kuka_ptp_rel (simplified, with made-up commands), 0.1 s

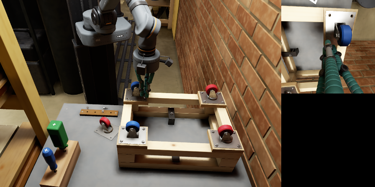R joints -3 -2 36 91 -17 62 61, 619 44 189, -1 0 -100, -95 -30 1, 9. Torso joints 749. Base. Camera 1233 -269 775, -69 33 -65, 42 91 1

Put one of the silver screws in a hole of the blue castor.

PTP_REL {A1 -0.05, A2 0.04, A3 0.27, A4 0.39, A5 0.25, A6 -0.80, A7 0.25}
GRIP(0.0)
